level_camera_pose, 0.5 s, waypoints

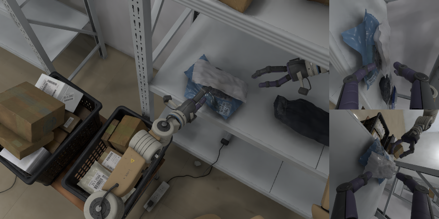R 336 841 515, -83 56 2, -56 -83 -3, 56, tips 0 -36 146, 0 36 146. L 158 887 481, 65 29 70, 20 -96 21, 41, tips 0 30 146, 0 -27 146. Camera 1536, 2 90 43, 100 -2 0
R584710379417556502444417497056t500500500i500500500 L540722370565529570520404521041t500500500i500500500

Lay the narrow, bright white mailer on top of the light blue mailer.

L528716357565529570520404521042i500498500
